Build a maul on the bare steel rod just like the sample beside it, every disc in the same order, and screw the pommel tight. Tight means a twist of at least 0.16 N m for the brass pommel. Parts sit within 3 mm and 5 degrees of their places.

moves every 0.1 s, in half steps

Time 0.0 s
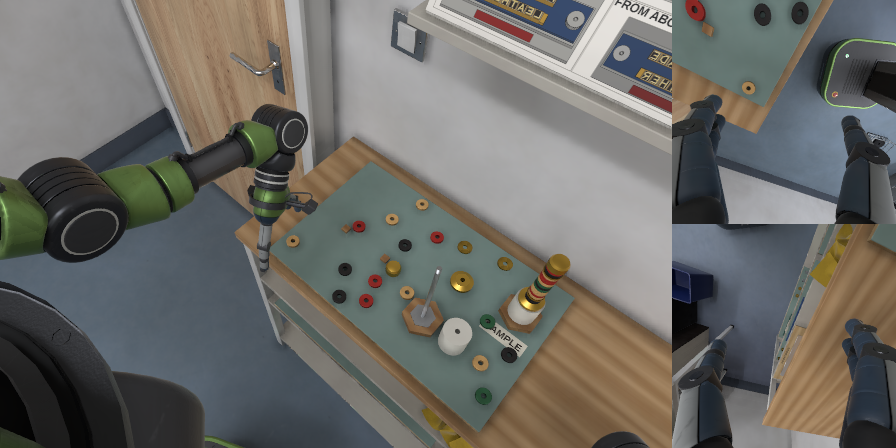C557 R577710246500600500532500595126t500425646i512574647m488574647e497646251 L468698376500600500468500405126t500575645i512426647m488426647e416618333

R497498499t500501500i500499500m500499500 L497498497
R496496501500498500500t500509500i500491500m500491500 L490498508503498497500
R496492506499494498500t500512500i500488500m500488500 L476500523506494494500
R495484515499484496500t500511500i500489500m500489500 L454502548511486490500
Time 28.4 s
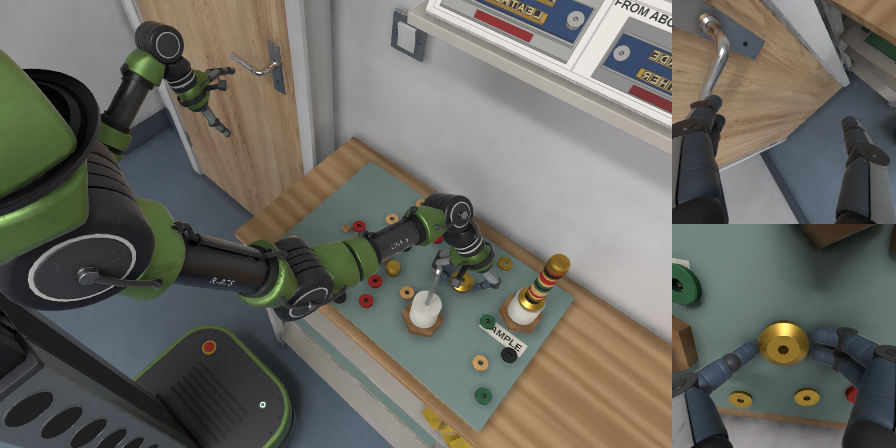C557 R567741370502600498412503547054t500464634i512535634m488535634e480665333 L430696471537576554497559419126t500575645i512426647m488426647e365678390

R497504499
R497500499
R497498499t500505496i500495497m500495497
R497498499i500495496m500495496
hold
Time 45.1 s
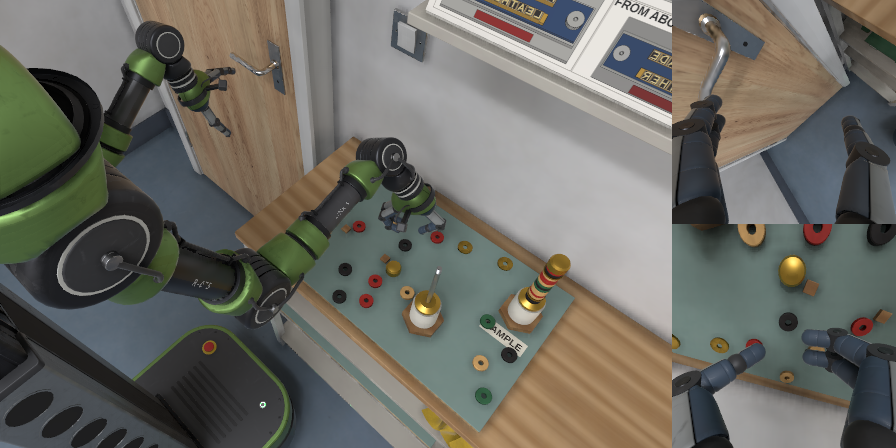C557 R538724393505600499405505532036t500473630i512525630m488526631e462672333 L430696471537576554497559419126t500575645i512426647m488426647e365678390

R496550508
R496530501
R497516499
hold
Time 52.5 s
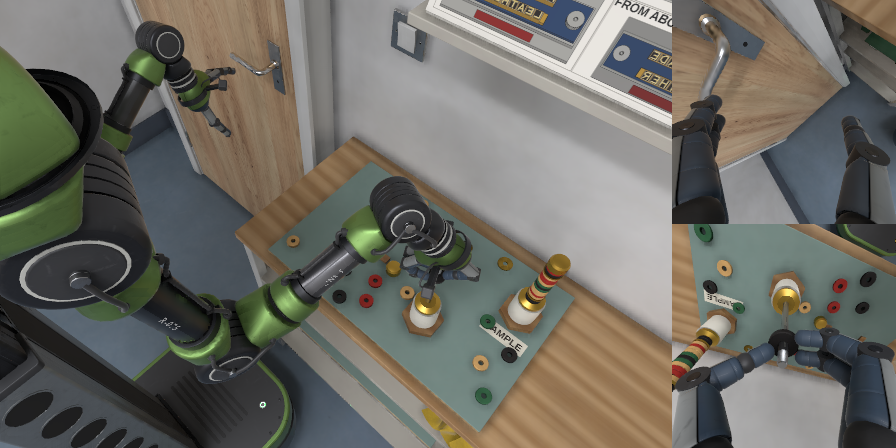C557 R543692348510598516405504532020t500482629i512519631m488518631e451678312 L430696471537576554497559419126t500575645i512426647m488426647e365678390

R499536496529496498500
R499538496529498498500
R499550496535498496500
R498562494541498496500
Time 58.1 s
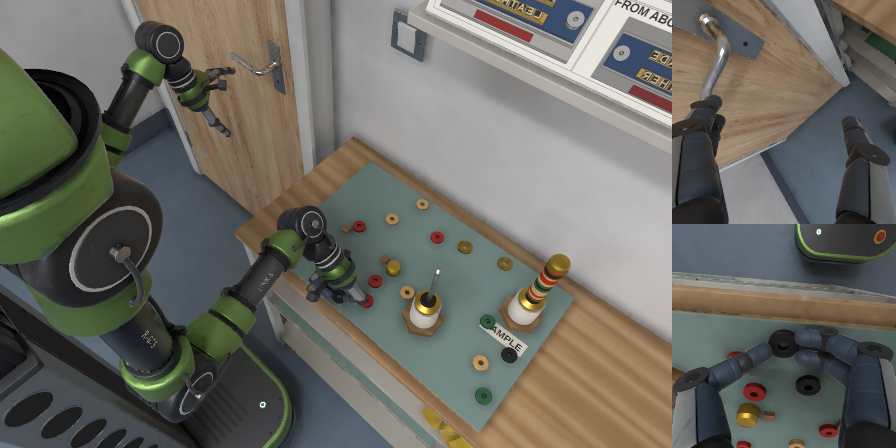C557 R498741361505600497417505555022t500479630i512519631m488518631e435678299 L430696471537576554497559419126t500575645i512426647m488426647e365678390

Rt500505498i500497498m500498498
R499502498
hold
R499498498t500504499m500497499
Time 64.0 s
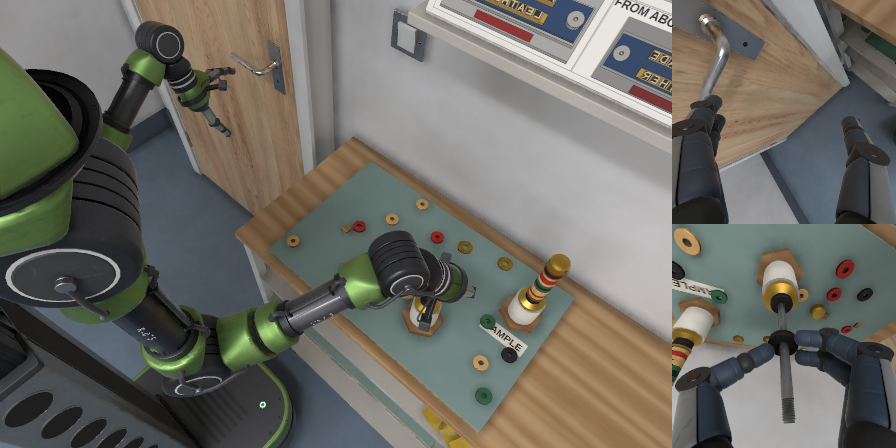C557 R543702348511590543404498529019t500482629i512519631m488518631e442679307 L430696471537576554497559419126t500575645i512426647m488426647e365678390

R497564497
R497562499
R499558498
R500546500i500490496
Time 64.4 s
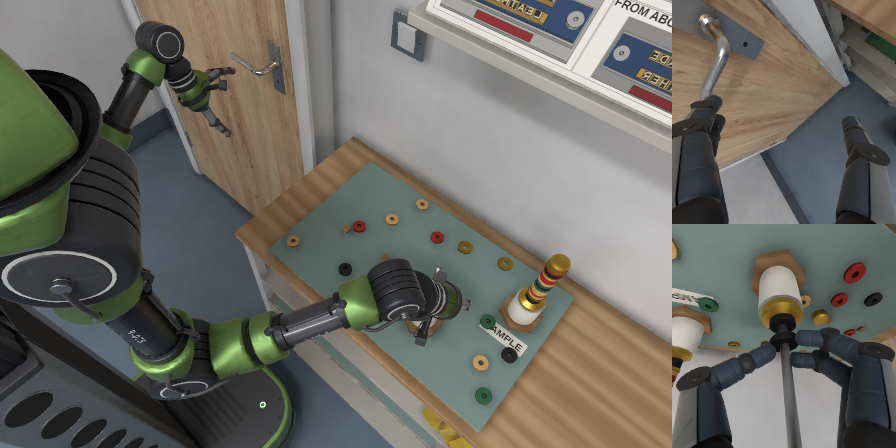C557 R543712348511587548404496529015t500484627i512520631m488512628e438679306 L430696471537576554497559419126t500575645i512426647m488426647e365678390

R498532501t500507497i500492497m500498500
R496518501t500502499i500497499m500499500
Rt500499500i500501500m500501500
R498504501t500498500i500502500m500503500
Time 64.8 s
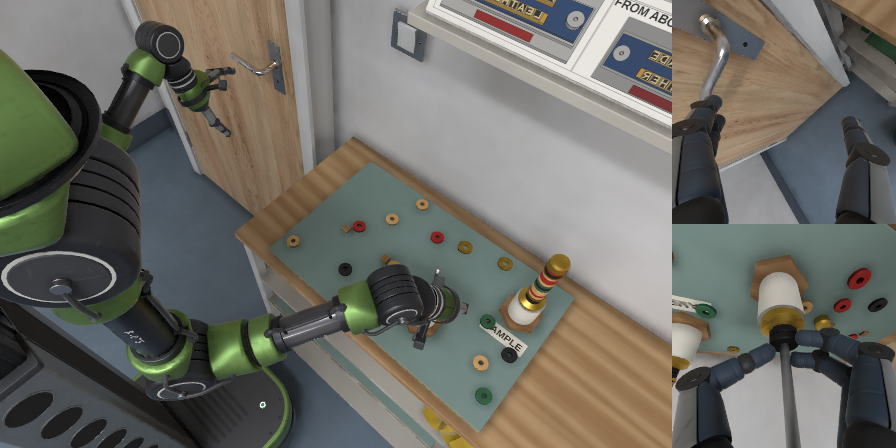C557 R543716348511587548404496529016t500483628i512520631m488512628e437679306 L430696470537576554497559419126t500575645i512426647m488426647e365678390

Rt500497500i500504500m500504500
Rt500496500i500505500m500505500
Rt500491501i500505499m500510501
Rt500493501m500509502
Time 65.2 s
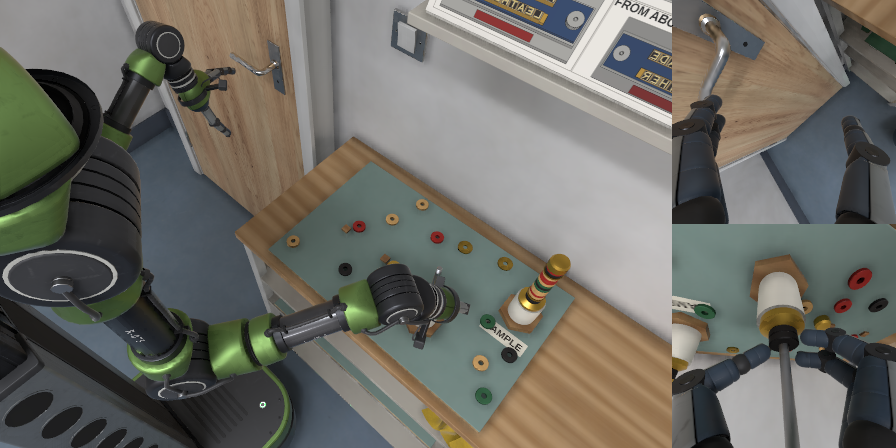C557 R543716348511587548404496529029t500476628i512525631m488520628e437679306 L430696471537576554497559419126t500575645i512426647m488426647e365678390

Rt500495501m500507502
Rt500498501i500501500
R497494497t500498501i500502500m500504501
R495484491
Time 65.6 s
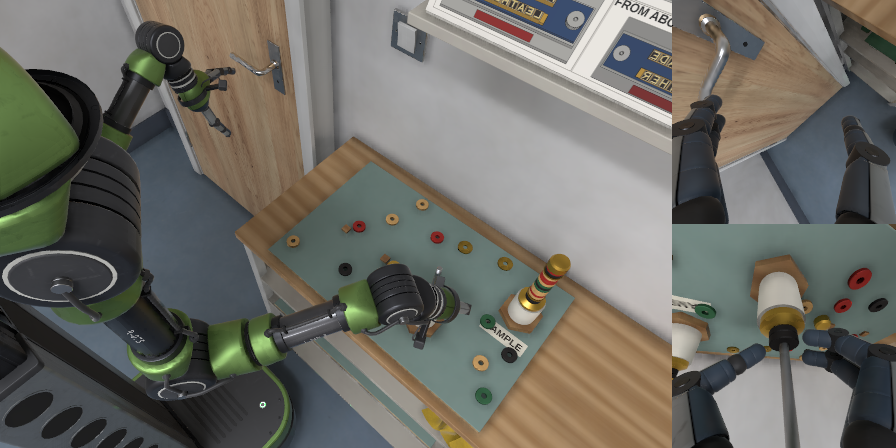C557 R543715348511587548404496529036t500473629i512527630m488526630e437679306 L430696471537576554497559419126t500575645i512426647m488426647e365678390

R489464481
R481440471499498498500t500499500
R477414464497496499500
R476392462496494499500
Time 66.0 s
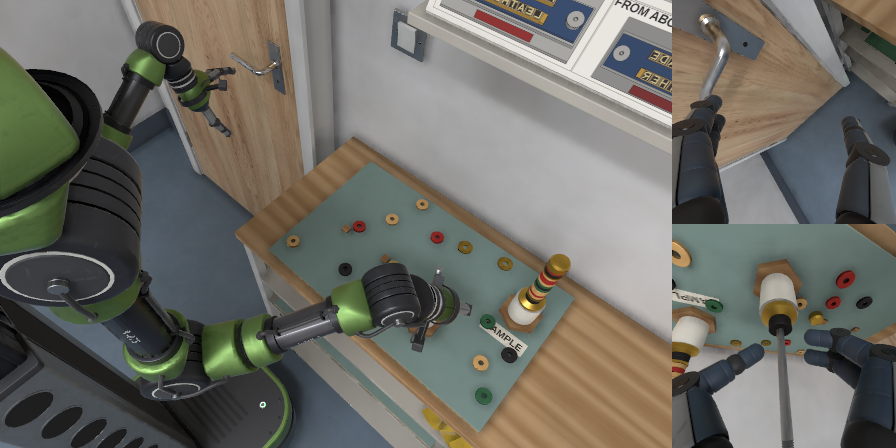C557 R540705344511587547404497528039t500472629i512528630m488527630e435678306 L430696471537576554497559419126t500575645i512426647m488426647e365678390

R483384470494492500500
R495384485491490499500
R512394509489488500500
R530406532485486501500
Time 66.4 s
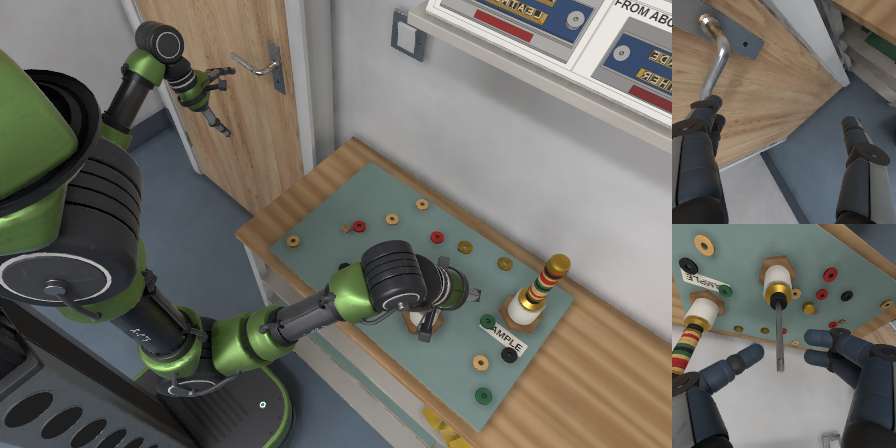C557 R539689341510589544403499524039t500471629i512528630m488527631e441679307 L430696471537576554497559419126t500575645i512426647m488426647e365678390

R549420555484482502500
R564434577480476503500
R570452596479472501500
R572470608477468500500
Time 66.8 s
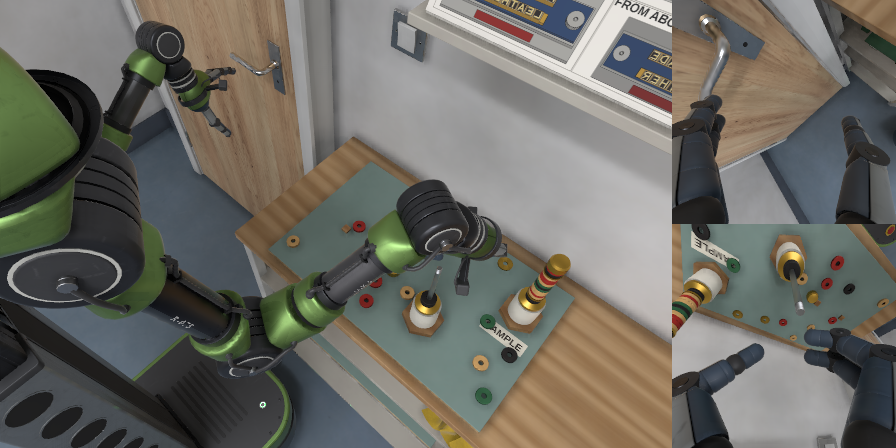C557 R550677354503594534400500510039t500471629i512528630m488527631e462676314 L430696471537576554497559419126t500575645i512426647m488426647e365678390

R571490615473466497500
R567506616473464495500
R564524613474464492500
R562540608473464490500
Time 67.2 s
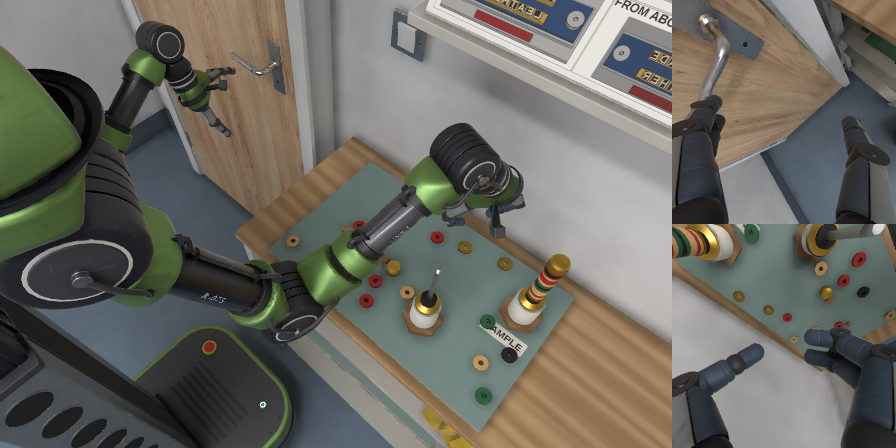C557 R561679373500598519401502489039t500471629i512528630m488527631e477669325 L430696471537576554497559419126t500575645i512426647m488426647e365678390

R556560599477466489500
R549580584480470490500
R539602567484474491500
R530616549487480494500
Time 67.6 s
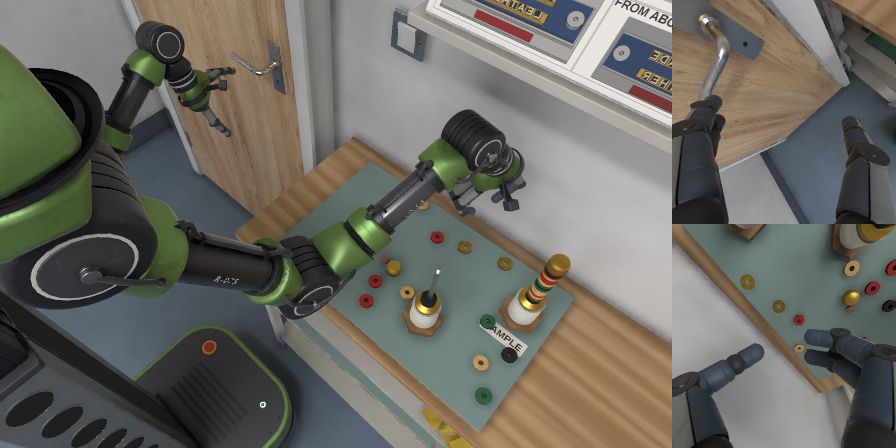C557 R570692387502600507404504472039t500471629i512528630m488527631e482664333 L430696471537576554497559419126t500575645i512426647m488426647e365678390

R521628535492486494500
R515632524494490496500
R510634518496492495500
R507632513
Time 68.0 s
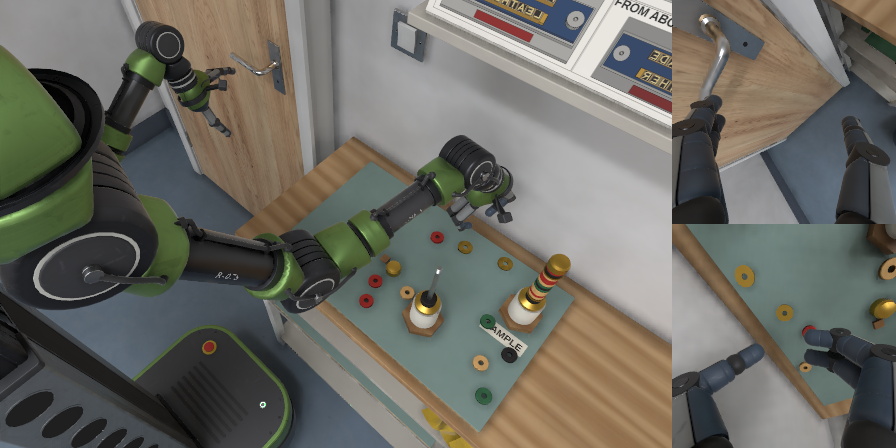C557 R573713392504600502406504465039t500471629i512528630m488527631e482663335 L430696471537576554497559419126t500575645i512426647m488426647e365678390

R503616508499496496500
R501594502
R500566500
R499542498
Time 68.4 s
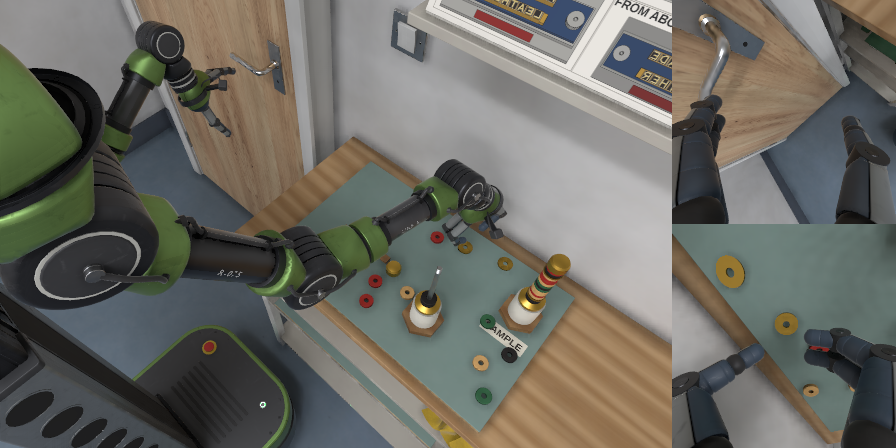C557 R573729393505600502407505464039t500471629i512528630m488527631e483662337 L430696471537576554497559419126t500575645i512426647m488426647e365678390

R497524499
R497512497
hold
hold
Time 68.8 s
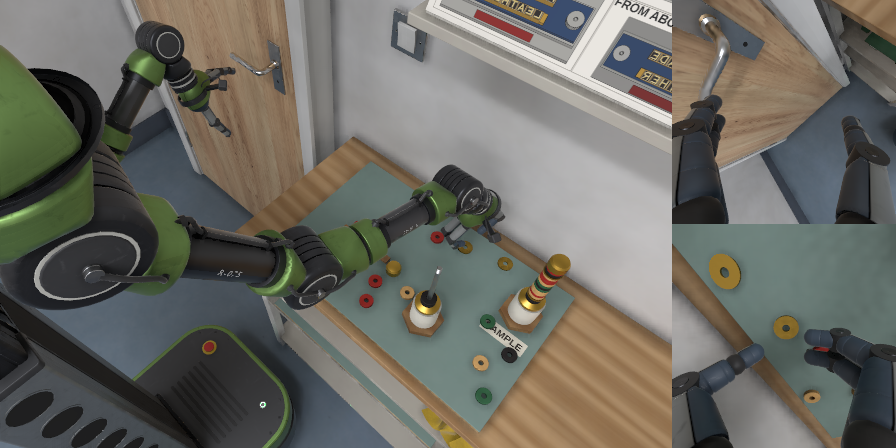C557 R573731393505600502407505464039t500471629i512528630m488527631e483662337 L430696471537576554497559419126t500575645i512426647m488426647e365678390

hold
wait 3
R498516501
R498536501
R497548499
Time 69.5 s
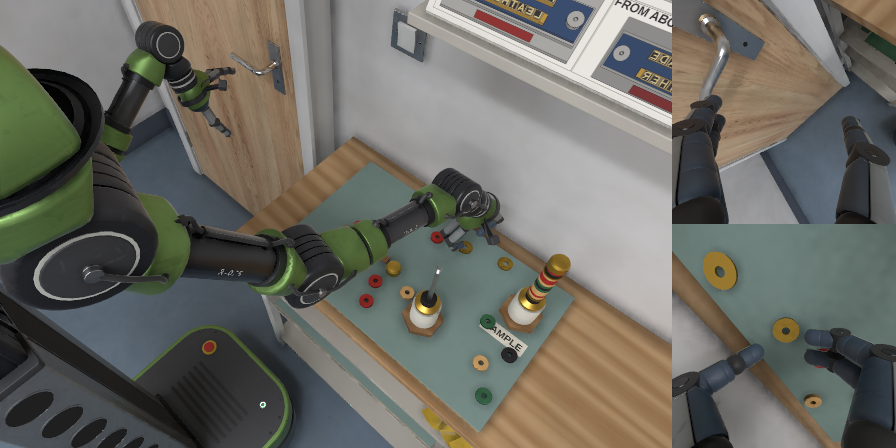C557 R573735393505600502407505464039t500471629i512528630m488527631e484662337 L430696471537576554497559419126t500575645i512426647m488426647e365678390

R497550499t500504500i500496500m500496500
R497540499t500505500i500495500m500495500
R497530499t500505500m500495500
R497516499t500505500i500495500m500495500
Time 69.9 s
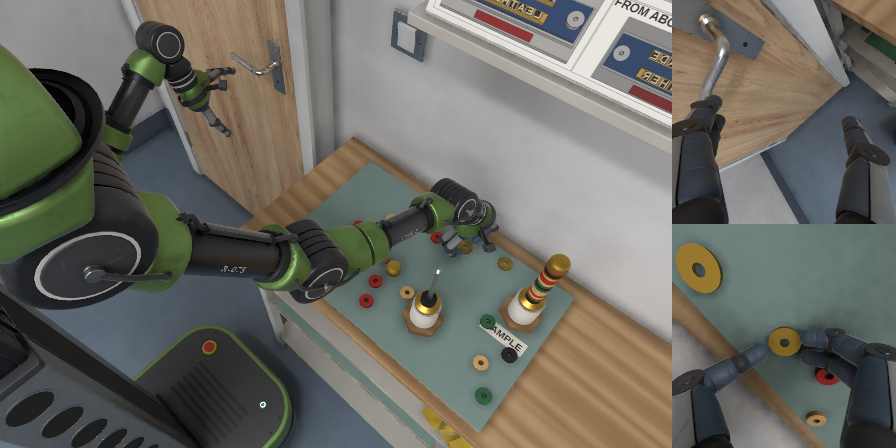C557 R573741393505600502407505464030t500476629i512523630m488523630e486660338 L430696471537576554497559419126t500575645i512426647m488426647e365678390

Rt500505500i500495500m500495500
Rt500505500i500495500m500495500
Rt500505500i500495500m500495500
Rt500501500i500499500m500499500
R499500498t500505497i500496498m500496498
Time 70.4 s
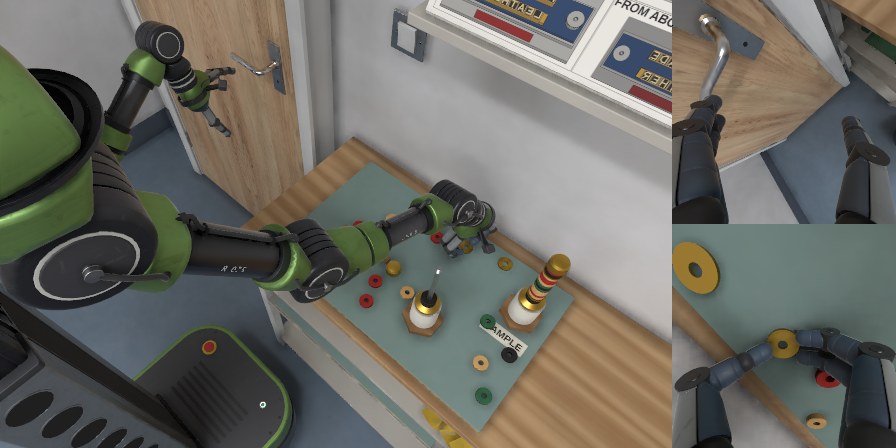C557 R573742393505600502407506464022t500480630i512520631m488519631e486660338 L430696471537576554497559419126t500575645i512426647m488426647e365678390

Rt500511493i500492496m500492496
Rt500514491i500489495m500489495
hold
R499496498t500515491
R497490499
R497476499m500489494
